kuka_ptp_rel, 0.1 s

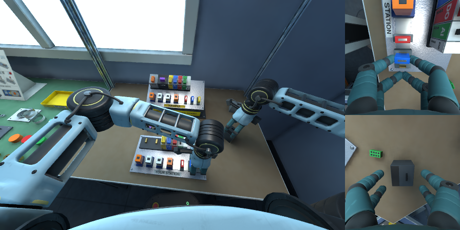R joints 77 79 -84 120 -96 86 -84, 398 -322 83, 0 0 -100, 58 -82 0, 71, tips 19 -44 131, 19 44 131, -19 44 131, -19 -44 131. L joints 86 -6 -98 104 -94 83 101, 256 -111 65, -2 1 -100, 98 -17 -2, 21, tips 18 18 130, 19 -19 131, -19 -5 126, -19 5 126. Torso joints 656. Base. Camera 128 -8 550, 62 -4 -78, -7 -100 0

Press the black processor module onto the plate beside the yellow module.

R: PTP_REL {A1 -0.96, A2 -0.24, A3 -0.56, A4 -0.33, A5 -0.93, A6 -1.20, A7 0.05}
R: GRIP(72.1)
L: PTP_REL {A1 -0.33, A2 -0.14, A3 -0.50, A4 -0.30, A5 -0.39, A6 -0.39, A7 -0.08}
L: GRIP(6.1)
